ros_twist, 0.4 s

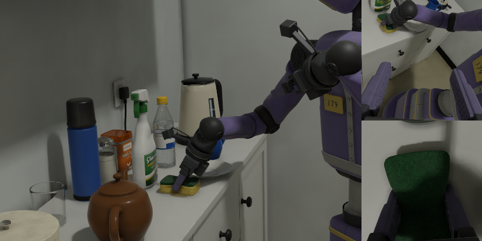R 363 -315 22, 37 -36 -85, -70 -71 -1, 46. L 288 77 330, -10 -92 -37, -96 -2 29, 68. Camera 941 952 516, -41 -88 -23, -90 43 -5

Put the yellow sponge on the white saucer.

right_twist: {linear: {x: 0.025, y: 0.036, z: -0.005}, angular: {x: 0.00, y: 0.00, z: 0.00}}
right_gripper: {position: 0.044}
left_twist: {linear: {x: -0.001, y: -0.001, z: 0.000}, angular: {x: 0.00, y: 0.00, z: 0.00}}
left_gripper: {position: 0.068}
